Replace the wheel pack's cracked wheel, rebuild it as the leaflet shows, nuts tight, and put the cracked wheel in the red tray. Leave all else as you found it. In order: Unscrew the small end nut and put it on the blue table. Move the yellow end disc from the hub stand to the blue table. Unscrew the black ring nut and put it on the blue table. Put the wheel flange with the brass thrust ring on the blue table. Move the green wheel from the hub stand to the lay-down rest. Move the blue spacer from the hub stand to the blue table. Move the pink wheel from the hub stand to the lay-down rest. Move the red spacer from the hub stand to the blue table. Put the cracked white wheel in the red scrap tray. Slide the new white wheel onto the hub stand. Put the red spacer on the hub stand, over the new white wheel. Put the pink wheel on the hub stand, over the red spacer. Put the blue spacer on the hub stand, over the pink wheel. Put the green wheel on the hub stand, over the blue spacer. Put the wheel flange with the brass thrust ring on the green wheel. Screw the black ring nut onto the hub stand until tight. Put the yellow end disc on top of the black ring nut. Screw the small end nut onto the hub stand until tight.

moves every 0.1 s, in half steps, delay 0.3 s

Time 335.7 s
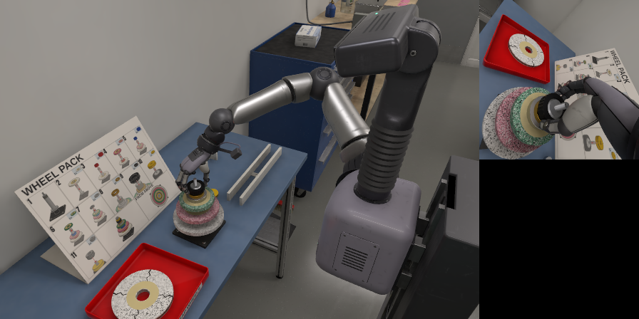C536 R470659435501600500406501466044t513511605i520567606m506567605r491535549e558589465

R502498500500618500500e449432335
R502498500502630500500
R502498502502638500500e439496384
R502498500502642500500
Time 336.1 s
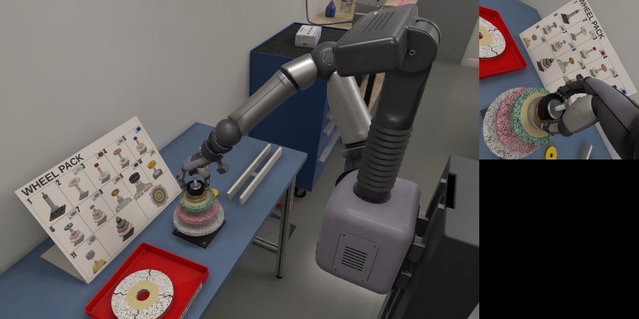C536 R470659435501600499404501529044t512511605i520567606m506567605r491535547e551569437

R502498500502642500500e428536434
R502498498500642500500e427550462
R502498498500640500500e425562498
R504498496500618500500e439558511
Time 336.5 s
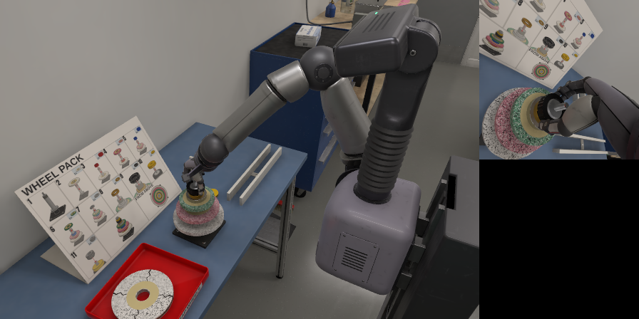C536 R470659436500600500461500592044t513510605i520566606m506566605r491535547e539571418

R504498496500572498500
hold
hold
hold
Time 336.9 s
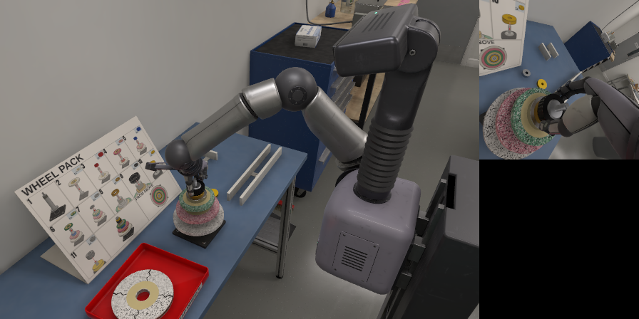C536 R470659436499600500540500592044t512510605i520566606m505567605r491535547e528581418

R502498496500496500500t502522496i499490498m500489497r500501500
R502498496500488500500t500509499i500496499m500496499
R502496496500470500500t500499500i500501500m500501500r500499500
R502496498500448500500t499498500i500502500m500502500r500499500
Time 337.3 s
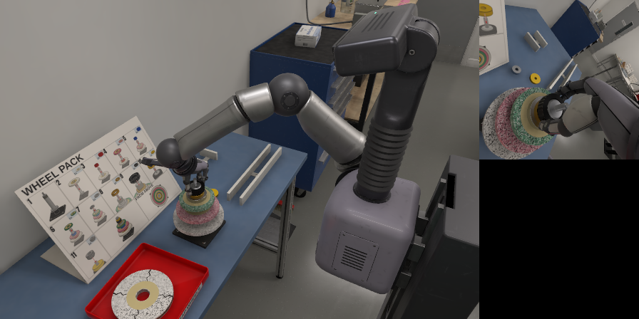C536 R470659436500600500546500589044t513510605i520566606m506566605r491535547e527581418

R502496500500416502500t499496500i500502500m500502500e546460517
R502498500500386502500t499496500i500503500m500503500
R502498498500368500500t499494500i500506500m500507500r500499503e572452548
R502498498500364500500t500496500m500505500r500499505
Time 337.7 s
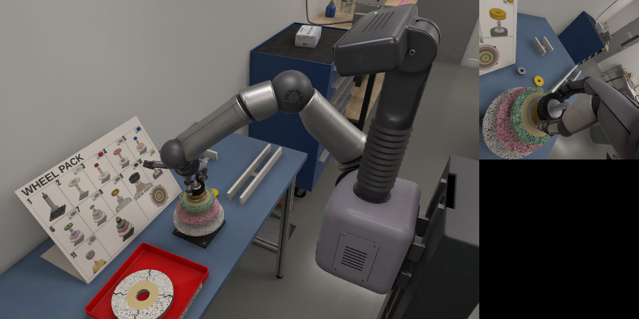C536 R470659436500600500525500597048t514508605i520569606m505569606r491535547e532577419

R502500498500364500500t500499500r500500506e571478580
R502500498500366500500r500500505
R502500498500374500500
R502500498500386500500r500499502e552538623
